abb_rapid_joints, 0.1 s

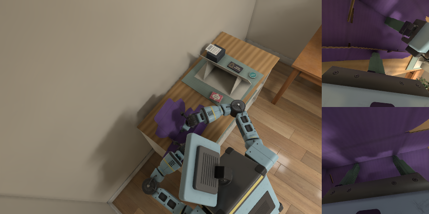R joints 115 38 -83 104 69 -82 55, 579 -153 17, 33 6 -94, 19 -98 0, 96. L joints 116 17 -84 113 67 -70 111, 458 -80 51, 26 -46 -85, 17 -85 51, 0. Torso joints 319. Base. Camera 122 207 1562, 41 -20 -89, -68 -72 -16
T_ROB_R: MoveAbsJ [115.1,38.1,-83.3,104.0,68.6,-82.0,55.4], vmax, fine, tool0;
T_ROB_R: g_MoveTo 95.8;
T_ROB_L: MoveAbsJ [115.8,17.2,-83.8,113.1,66.5,-70.5,111.3], vmax, fine, tool0;
T_ROB_L: g_MoveTo 0.0;
Set_torso [319.1];
Set_base [0.0,0.0,0.0];

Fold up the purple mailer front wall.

T_ROB_R: MoveAbsJ [113.9,37.9,-84.1,103.0,69.1,-81.3,54.4], vmax, fine, tool0;
T_ROB_R: g_MoveTo 96.0;
T_ROB_L: MoveAbsJ [113.4,17.3,-85.4,110.6,64.3,-68.7,109.5], vmax, fine, tool0;
